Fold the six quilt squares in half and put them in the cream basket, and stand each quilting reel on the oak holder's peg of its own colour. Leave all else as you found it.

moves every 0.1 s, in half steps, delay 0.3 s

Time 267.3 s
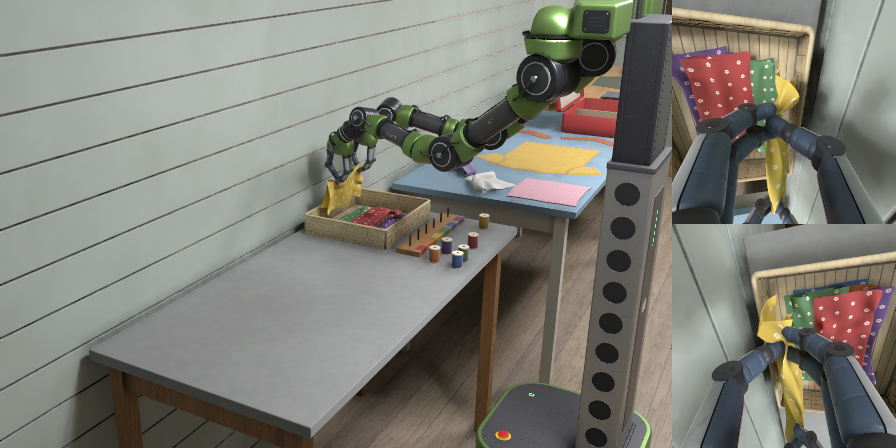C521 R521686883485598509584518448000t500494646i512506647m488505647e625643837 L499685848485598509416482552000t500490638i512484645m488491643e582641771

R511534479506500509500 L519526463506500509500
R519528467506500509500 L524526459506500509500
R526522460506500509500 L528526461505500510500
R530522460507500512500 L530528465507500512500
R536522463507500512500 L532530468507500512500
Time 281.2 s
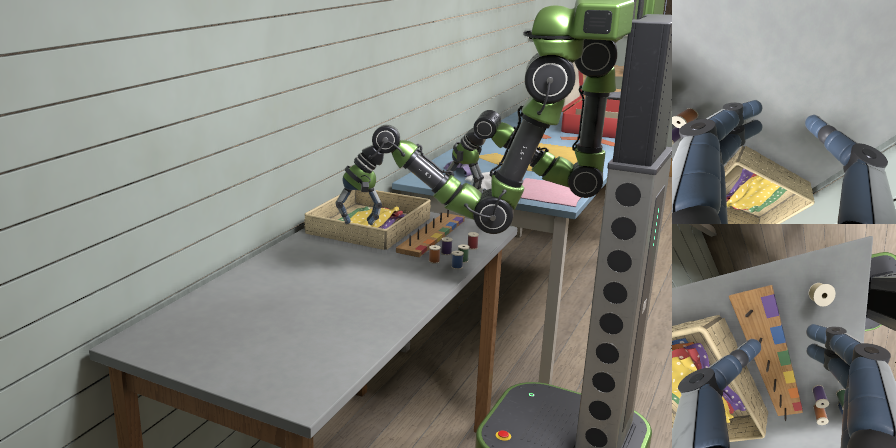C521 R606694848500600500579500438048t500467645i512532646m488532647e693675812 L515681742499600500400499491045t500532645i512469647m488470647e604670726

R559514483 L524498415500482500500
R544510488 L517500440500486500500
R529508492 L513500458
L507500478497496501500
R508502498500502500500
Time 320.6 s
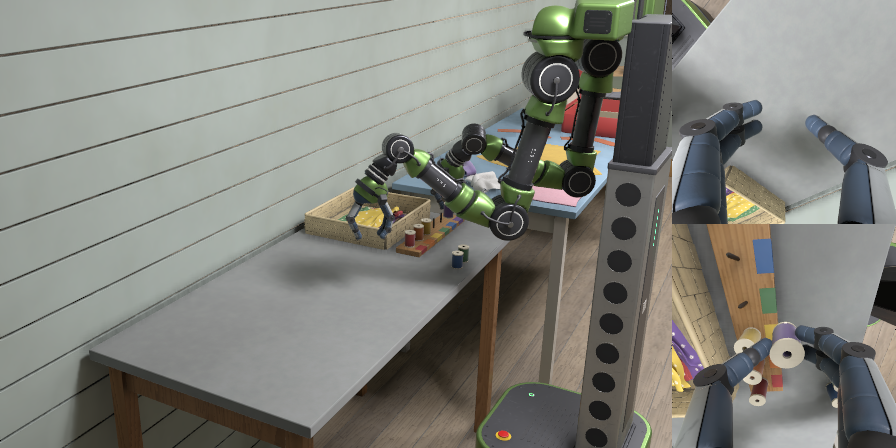C521 R589699822500600499587500451024t500480645i512520646m488522646e685674812 L521682716500600500404500473045t500532645i512469647m488470647e611672719

R521496611500514500500
R521498611500514500500
R519498603502514501500
R517498587503512499500
R513498565
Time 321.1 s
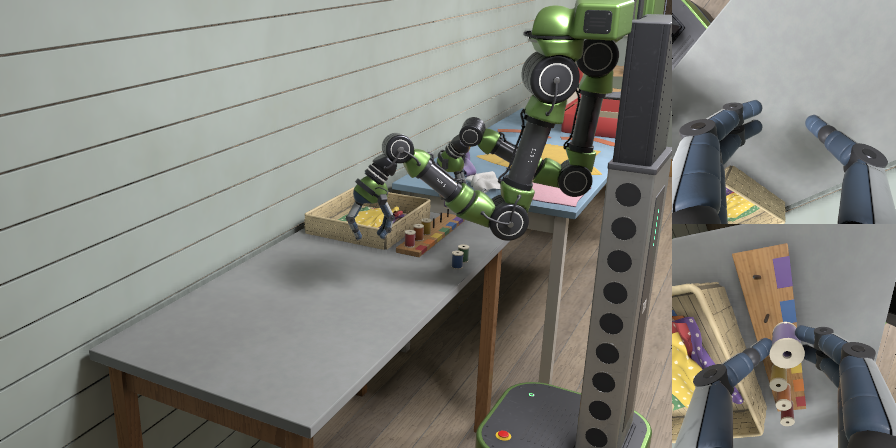C521 R592698844500600499582500443024t500480645i512520646m488522646e685674814 L521682716500600500404500473045t500532645i512469647m488470647e611672719

R510498544
R506498523502502501500
R505498510
hold
hold
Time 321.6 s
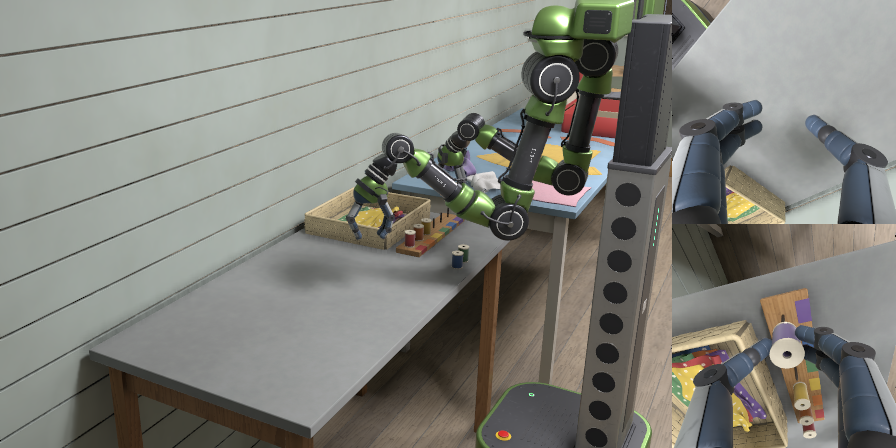C521 R595698860500600500578500438024t500480645i512520646m488522646e682674816 L521681716500600500404500473045t500532645i512469647m488470647e611672719

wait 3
R501500498
hold
hold
Rt500509497i500491497
hold
hold
R503506499
R503516499
R502526501
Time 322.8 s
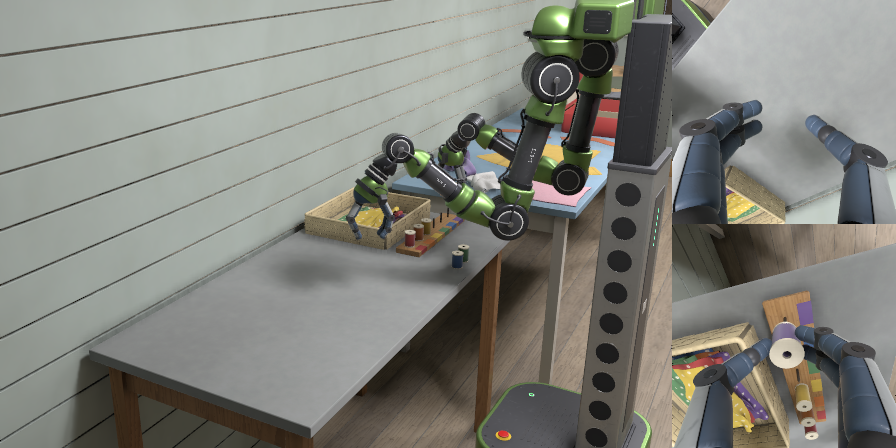C521 R595698860500600500578501437024t500480645i512520646m488522646e682674816 L521681716500600500404500473045t500532645i512469647m488470647e611672719

R502530501
R502526501
R503522499
R503518499
R503516499
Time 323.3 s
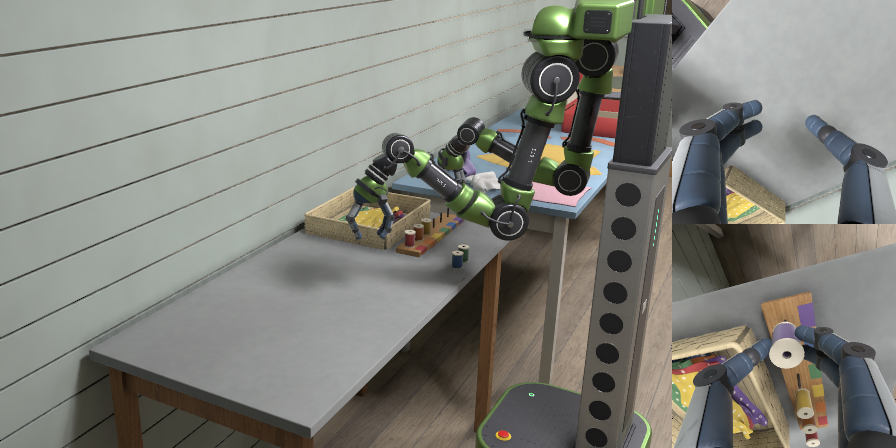C521 R595702860500600500578500437024t500480645i512520646m488522646e683674816 L521681716500600500404500473045t500532645i512469647m488470647e611672719

R502516501
R502518501
R502522501
R503526499
R501526498
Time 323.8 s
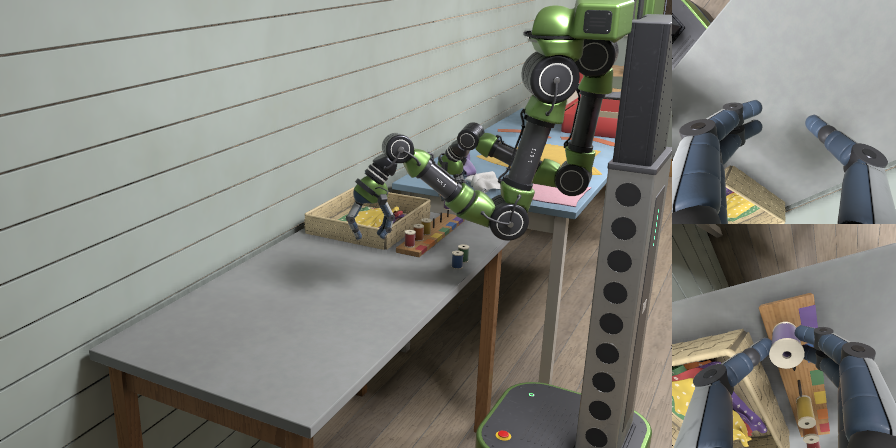C521 R595706860500600500578500437024t500480645i512520646m488522646e684674815 L521681716500600500404500473045t500532645i512469647m488470647e611672719

R501524498
R501522498
R502516501
R502512501
hold
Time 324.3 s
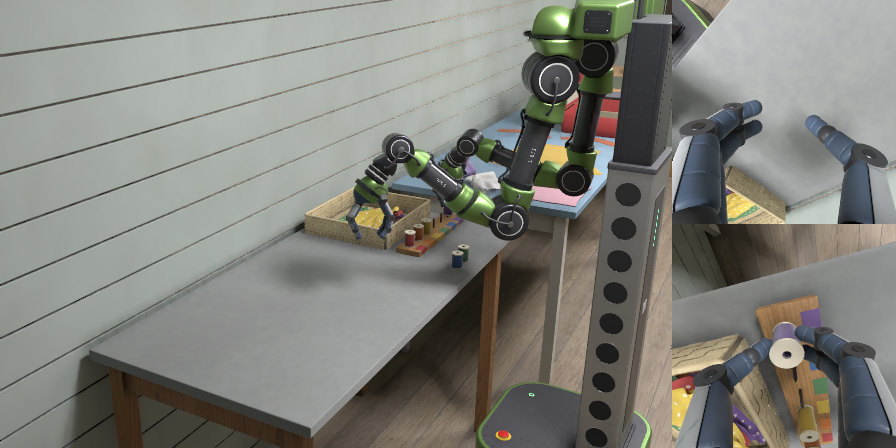C521 R595711860500600500578500437024t500480645i512520646m488522646e686674815 L521681716500600500404500473045t500532645i512469647m488470647e611672719

hold
hold
Rt500507498i500493498m500493498
Rt500502499i500498499m500498499
Rt500499500i500501500m500501500
Rt500498500i500502500m500502500
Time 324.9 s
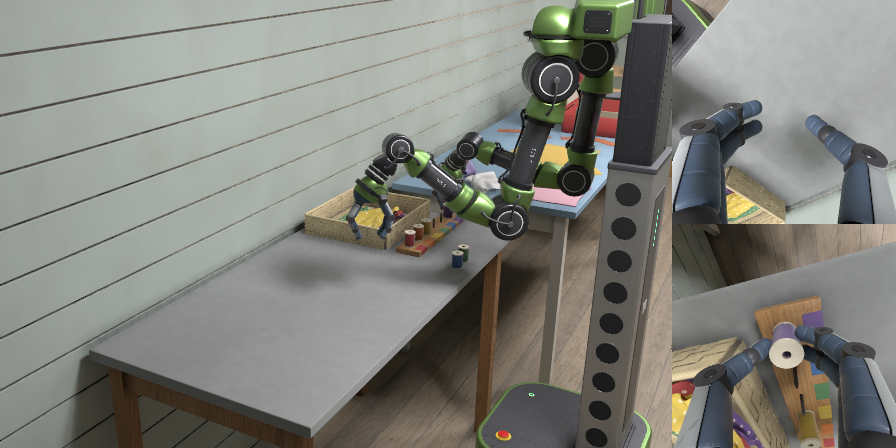C521 R595713860500600500578500437024t500480645i512520646m488522646e686674814 L521681716500600500404500473045t500532645i512469647m488470647e611672719

Rt500497500i500503500m500503500
Rt500496500i500504500m500504500
Rt500491500i500509500m500508500
Rm500505500
hold
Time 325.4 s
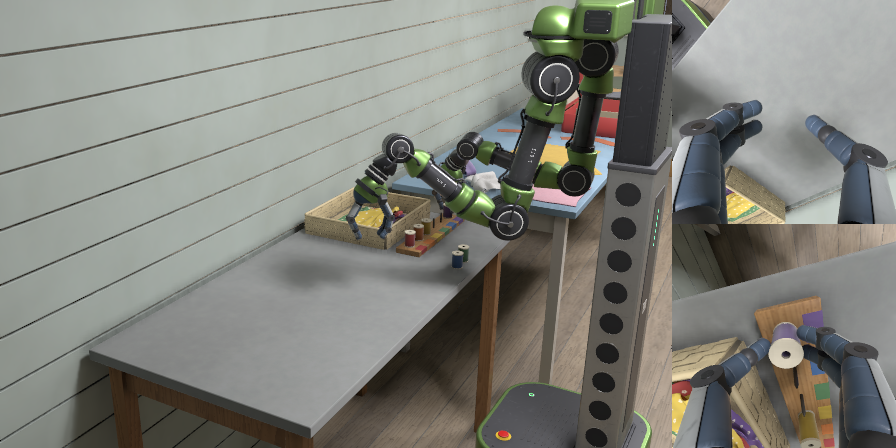C521 R595713860500600500578500437030t500477645i512522646m488525646e686674814 L521681716500600500404500473045t500532645i512469647m488470647e611672719

Rm500501500
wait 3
R503498499
R503496499
R503492499
R503486499
R501478498
